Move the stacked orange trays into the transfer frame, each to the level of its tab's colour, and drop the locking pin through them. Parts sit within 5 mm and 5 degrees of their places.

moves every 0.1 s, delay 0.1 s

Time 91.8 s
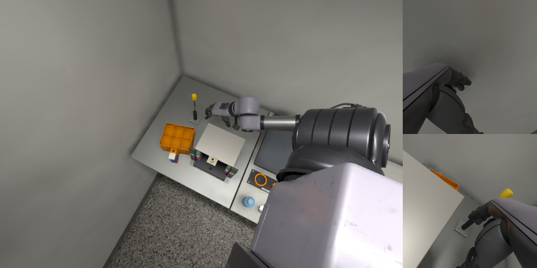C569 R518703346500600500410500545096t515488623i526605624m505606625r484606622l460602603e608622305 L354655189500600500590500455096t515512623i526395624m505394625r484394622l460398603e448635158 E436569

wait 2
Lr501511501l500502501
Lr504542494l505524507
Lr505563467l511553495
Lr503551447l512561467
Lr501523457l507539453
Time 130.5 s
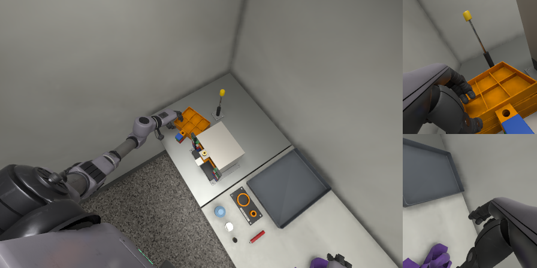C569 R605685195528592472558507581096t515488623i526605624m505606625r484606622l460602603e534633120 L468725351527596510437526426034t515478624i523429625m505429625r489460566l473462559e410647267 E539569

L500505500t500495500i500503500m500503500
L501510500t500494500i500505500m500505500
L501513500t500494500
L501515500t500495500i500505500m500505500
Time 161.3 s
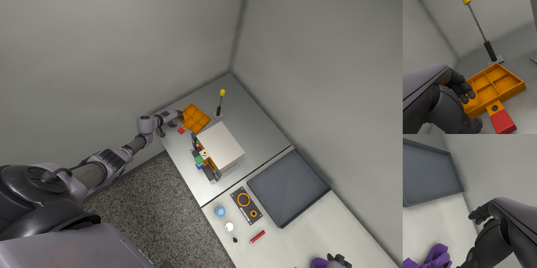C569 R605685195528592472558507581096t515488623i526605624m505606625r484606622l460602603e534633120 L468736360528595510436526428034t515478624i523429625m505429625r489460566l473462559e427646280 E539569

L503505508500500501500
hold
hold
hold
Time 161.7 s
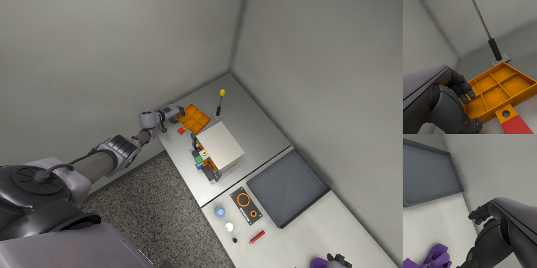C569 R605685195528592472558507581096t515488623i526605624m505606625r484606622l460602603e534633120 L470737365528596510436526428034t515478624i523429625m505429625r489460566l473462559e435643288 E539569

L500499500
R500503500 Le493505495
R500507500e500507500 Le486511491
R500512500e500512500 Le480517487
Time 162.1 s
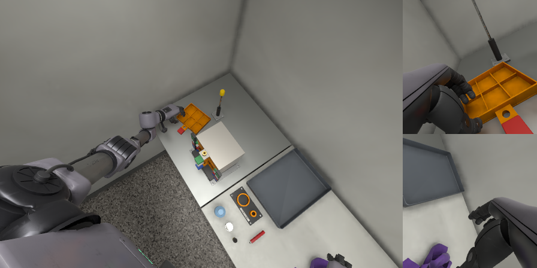C569 R605685195528592472558507581096t515488623i526605624m505606625r484606622l460602603e534633120 L470737365527596510436526428034t515478624i523429625m505429625r489460566l473462559e433644287 E539569

R500515500e501516500 Le478520487
R500517500e500517500 Le478520488
R500516500e500517500 Le480518491
R500514500e500515500 L500500500e484515494
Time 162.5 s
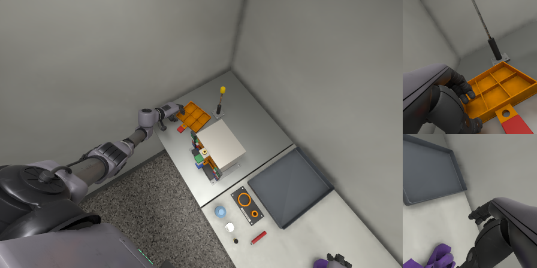C569 R604685196528592472557507582096t515488623i526605624m505606625r484606622l460602603e535632121 L468730365527596510436526427034t515478624i523429625m505429625r489460566l473462559e424645282 E539569

R500511500e500511500 Le489510496
Re500506500
R500502500
hold
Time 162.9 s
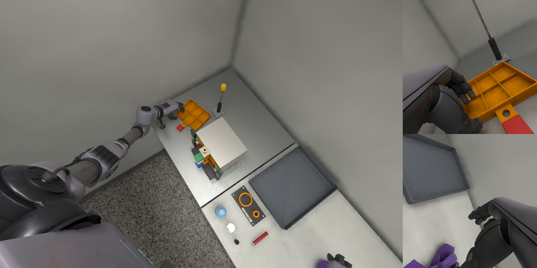C569 R603683196528592472559507581096t515488623i526605624m505606625r484606622l460602603e532630122 L469724367527596510435526428034t515478624i523429625m505429625r489460566l473462559e419643282 E539569

hold
L500501500m500501500
L500505500t500497500i500504500m500504500
L501510500500501500500t500496500i500505500m500505500
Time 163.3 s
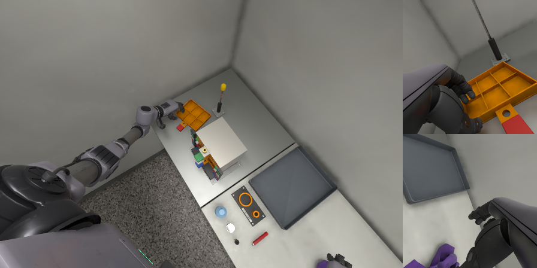C569 R603683196528592472559507581096t515488623i526605624m505606625r484606622l460602603e531630122 L469724367527596510435526429034t515478624i523429625m505429625r489460566l473462559e419643282 E539569

L501514500m500505500
L501515500t500496500i500505500m500505500
L500514500i500505500m500505500
L500511500t500497500i500505500m500505500
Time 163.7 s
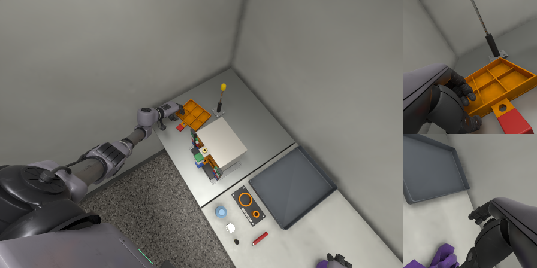C569 R603682196528592472559507581096t515488623i526605624m505606625r484606622l460602603e531630122 L469729367528596510435526429024t515473624i522434625m505435625r489460566l473462559e424643285 E539569

L500506500t500497500i500505500m500505500
L499502500t500496500i500505500m500505500
L499501500i500505500m500506500
Lt500496500i499505500m500506500
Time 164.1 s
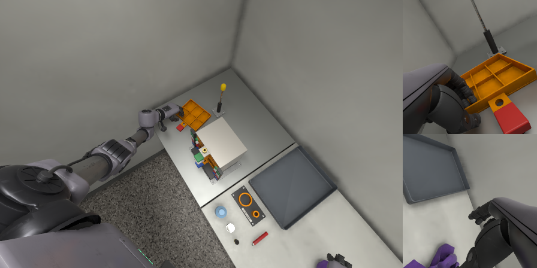C569 R603683196528592472559507581096t515488623i526605624m505606625r484606622l460602603e531630122 L469731367528596510434526429014t515470624i522440625m505441626r489460566l473462559e428642287 E539569

Lt500496501i499505500m500506500
Li499506500m500505500
Lt500495500
Lt500493499
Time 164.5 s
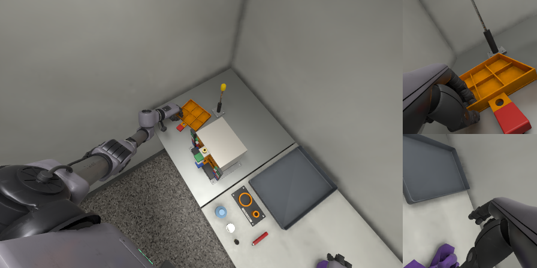C569 R603683196528592472559507581096t515488623i526605624m505606625r484606622l460602603e531630122 L469731367528596510434526429004t515465625i521446626m505447626r489460566l473462559e428642287 E539569

Lt500496499i500502499m500502499
Lt501488496i499508497m500507496r500500499
Lt503478491i499513495m500512493r500500497l500500497
L500500499t504470486i499517492m500516491
L500496499501500498500r500500497
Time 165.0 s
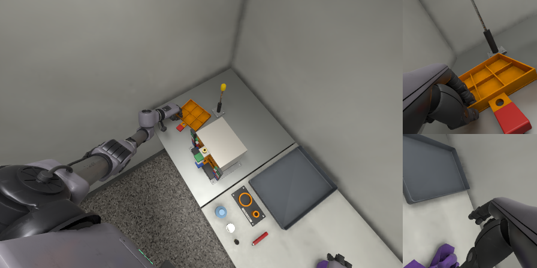C569 R603683196528592472559507581096t515488623i526605624m505606625r484606622l460602603e531630122 L469732367527596510434526429000t515462624i521449626m505449625r489460565l473462558e428642287 E539569

L499490500502500497500r500500497l500500498
L499483500504500496500l500500498
L499479500506500495500r500500497l500500498
L499481498505500495500
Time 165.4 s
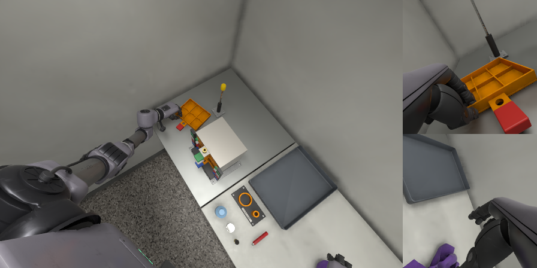C569 R603682196528592472559507581096t515488623i526605624m505606625r484606622l460602603e531630122 L469728367530594513435530430000t515461624i521448626m505450625r489460561l473462555e424643284 E539569

L500485499504500496500t504472487i499518492r500499497l500499498
L500492500
hold
L500499500500500499500r500499499l500499498
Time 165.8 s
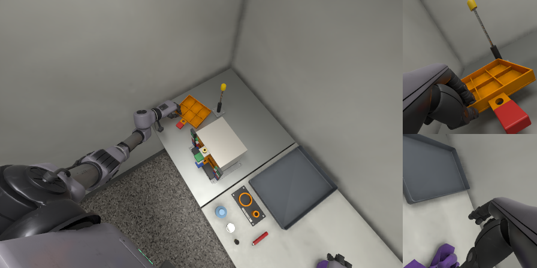C569 R603683196528592472559507581096t515488623i526605624m505606625r484606622l460602603e531630122 L469722367535592518437537432000t515461624i521448626m505450625r488459558l473461553e419644279 E539569

hold
hold
L495499498r500499499l500499499
L489497493
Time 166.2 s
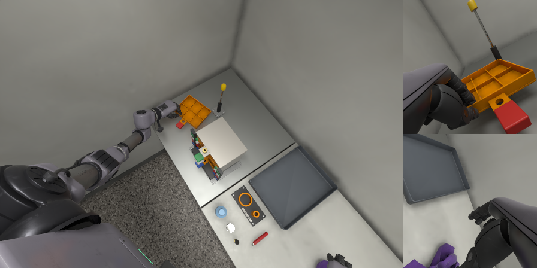C569 R603683196528592472559507581096t515488623i526605624m505606625r484606622l460602603e531630122 L469722367535592518437537432000t515461624i521449626m505450625r488458557l472460551e419644279 E539569

L479495486500501499500
L471493479
L465491473500502499500
L462489469500503499500
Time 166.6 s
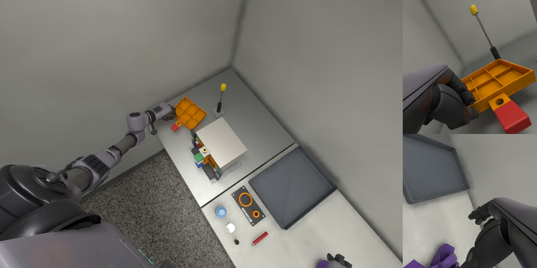C569 R603683196528592472559507581096t515488623i526605624m505606625r484606622l460602603e531630122 L461720361536592518437538432000t515461624i521449626m505450625r488458556l472460550e409643274 E539569

L462487465499504499500
L465487463499505499500
L470486459499506499500
L475486456499507499500
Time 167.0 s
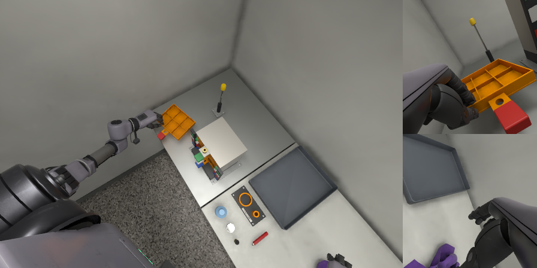C569 R603683196528592472559507581096t515488623i526605624m505606625r484606622l460602603e532630122 L445715347537592515433537435000t515461624i521449626m505450625r488458556l472460550e390637263 E539569

L484486453499508499500
L492486452499508499500
L503488451499508499500
L511490452499508499500
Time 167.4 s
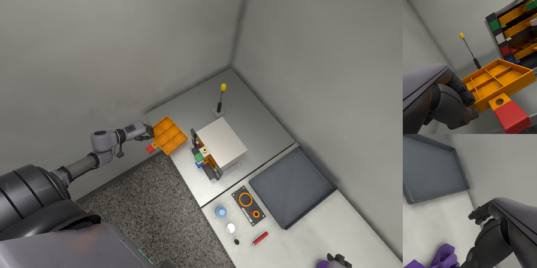C569 R603683196528592472559507581096t515488623i526605624m505606625r484606622l460602603e532630122 L438709328539592510427537442000t515461624i521449626m505450625r488458556l472460550e375626253 E539569

L520491452499507499500
L526492454499506499500
L532494457499504499500
L534495461499503499500
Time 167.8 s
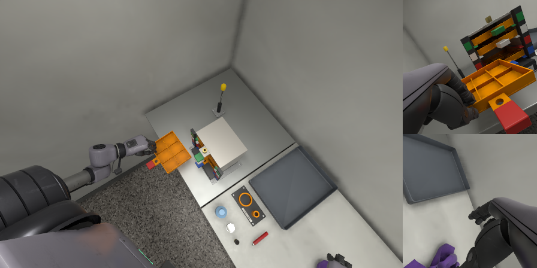C569 R602683196528592472559507581096t515488623i526605624m505606625r484606622l460602603e531630122 L445705307540592505422537449000t515461624i521449626m505450625r488458556l472460550e372622242 E539569

L536496468499503499500
L535498476
L530499486499501499500
L524499494
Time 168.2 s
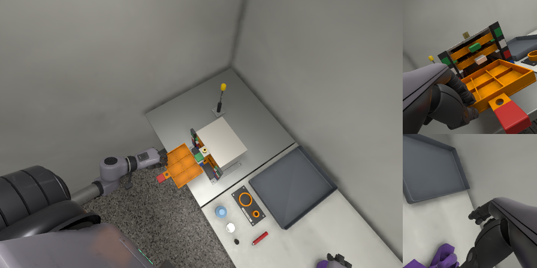C569 R603683196528592472559507581096t515488623i526605624m505606625r484606622l460602603e531630122 L459703293540592503420537452000t515461624i521449626m505450625r488458556l472460550e378626231 E539569

L516499501
L509499504
L504500503
hold
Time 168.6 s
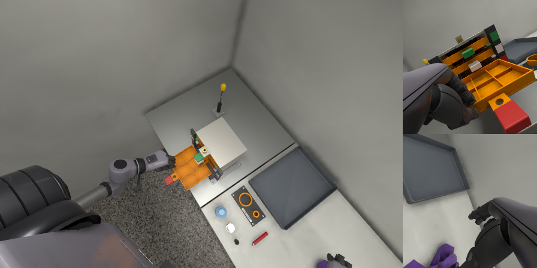C569 R603683196528592472559507581096t515488623i526605624m505606625r484606622l460602603e531630122 L466703292540591503420537452000t515461624i521449626m505450625r488458556l472460550e382629229 E539569

hold
hold
hold
L501500501500501500500
L503500502500501501500
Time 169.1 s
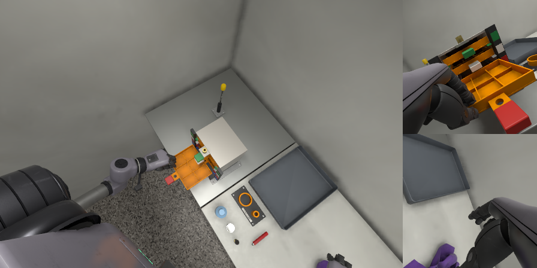C569 R603683196528592472559507581096t515488623i526605624m505606625r484606622l460602603e531630122 L467703292540591502420537452000t515461624i521449626m505450625r488458556l472460550e382630230 E539569

L505500503500501501500
L508500504
L509500506
L508500506i498519491m500514492r500499500
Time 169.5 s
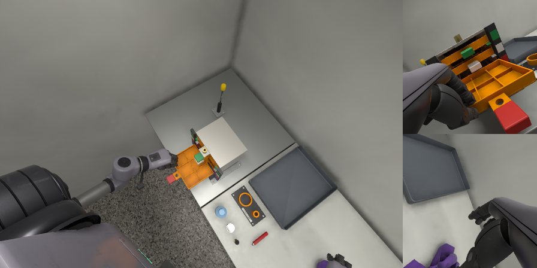C569 R602683196528592472559507581096t515488623i526605624m505606625r484606622l460602603e531630122 L469704294539592502419536453000t515461624i521449626m505450625r488458556l472460550e383631231 E539569

L505500504
hold
L501499500
hold
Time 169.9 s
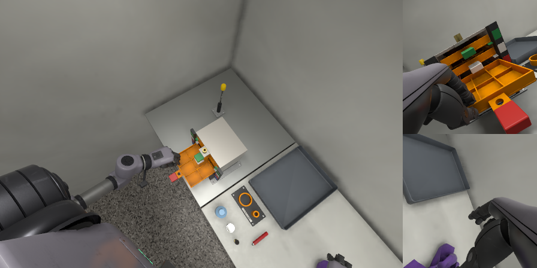C569 R603683196528592472559507581096t515488623i526605624m505606625r484606622l460602603e531630122 L471704295539592502419536453000t515461624i521449626m505450625r488457556l472460550e385633233 E539569

hold
L504500502
L508500505
L514500509500500500500
L518500512
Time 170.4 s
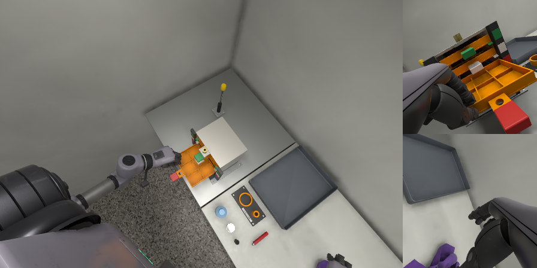C569 R603683196528592472559507581096t515488623i526605624m505606625r484606622l460602603e531630122 L473704296539592502419536453000t515461624i521449626m505450625r488457556l472460550e386634233 E539569

L521500514501500500500
L522500514
L521500513
L520500513
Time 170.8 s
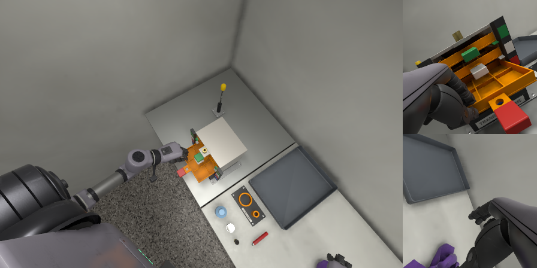C569 R603683196528592472559507581096t515488623i526605624m505606625r484606622l460602603e531630122 L481704301539592503419536453000t515461624i521449626m505450625r488457556l472460550e392638237 E539569

L517500512
L515500510
L512500508
L508499505
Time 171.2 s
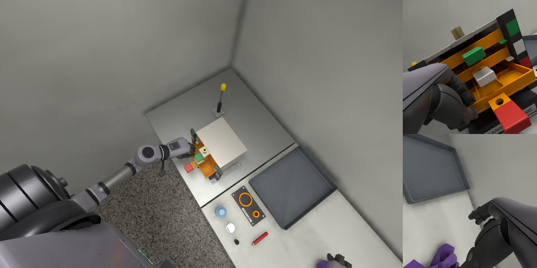C569 R603683196528592472559507581096t515488623i526605624m505606625r484606622l460602603e531630122 L488705306539592503419536453000t515461624i521449626m505450625r488457556l472460550e398642242 E539569

hold
L501500501
L500500500
hold
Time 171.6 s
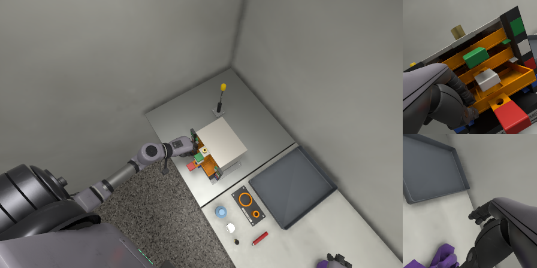C569 R602683196528592472559507581096t515488623i526605624m505606625r484606622l460602603e531630122 L491705307539592503419536453000t515461624i521449626m505450625r488457556l472460550e400643243 E539569

L500500500500499500500t504479492i499515494m500510495
Lt501493498i500505498m500504498
L500499500500500500500t500501500i500499500m500499500
hold
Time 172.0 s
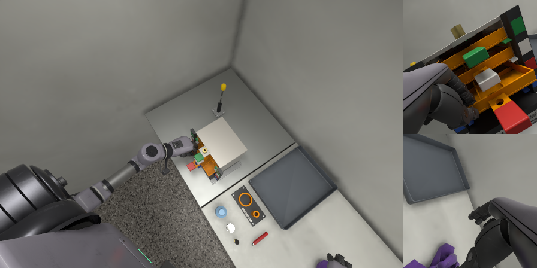C569 R603683196528592472559507581096t515488623i526605624m505606625r484606622l460602603e531630122 L491705307539592503419535453000t515462624i521449626m505450626r488457556l472460550e400643243 E539569

Li500499500
L500500500t500500499m500499499
Lt500502500i500497500m500497500
Lt500506499i501491499m500491499r500501503l500501503
Lt500510500i501487501m500488500r500503506l501502505
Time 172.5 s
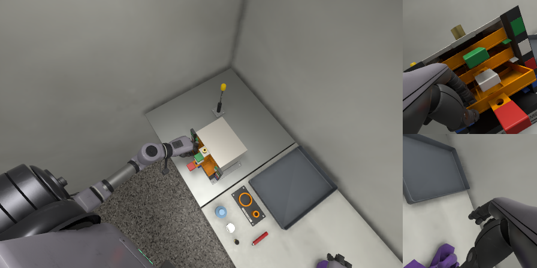C569 R603683196528592472559507581096t515488623i526605624m505606625r484606622l460602603e531630122 L491704307539592503419536453003t515465624i521446626m505447625r488457556l472460550e400643243 E539569

Lt500507500i501491500m500491500r500503507l501503506
Lt500503500r500502506l500502505
Lt500499500i500500499r500500504l500501504
Lr500500503
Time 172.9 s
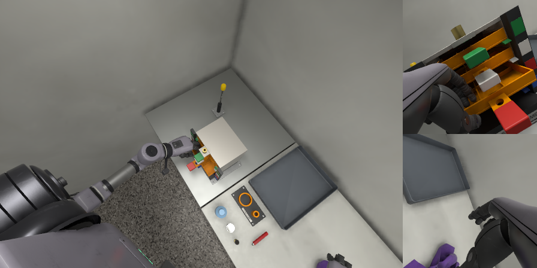C569 R603683196528592472559507581096t515488623i526605624m505606625r484606622l460602603e531630122 L491704307539592503419536453022t515473624i522435626m505436625r489460563l473463557e400643243 E539569

hold
Lt500499500
Lm500499500l500500501
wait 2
L500498500
L499492499
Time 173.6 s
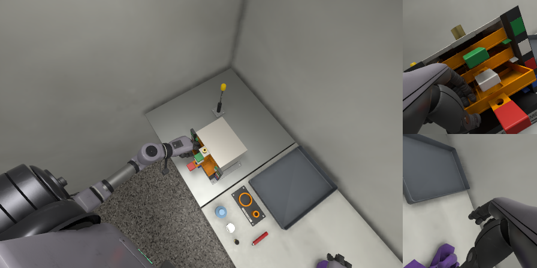C569 R603683196528592472559507581096t515488623i526605624m505606625r484606622l460602603e531630122 L491704307539592503419536453020t515471624i522435625m505436625r489460566l473463560e400643243 E539569

L497486497501500500500
L488488491504498498500
L478493483508497496500
L470499475510496495500
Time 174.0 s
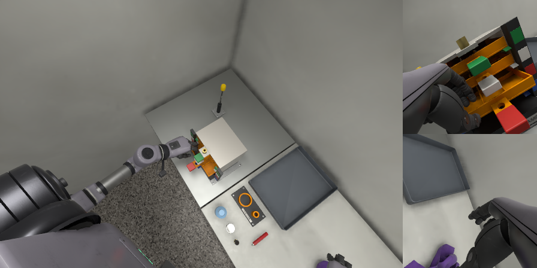C569 R603683196528592472559507581096t515488623i526605624m505606625r484606622l460602603e531630122 L487700305540591507421539453021t515471624i522435625m505435625r489460566l473463560e396641241 E539569

L467503473512494495500
L470506473512493495500
L474509473511494495500
L488512475508496497500
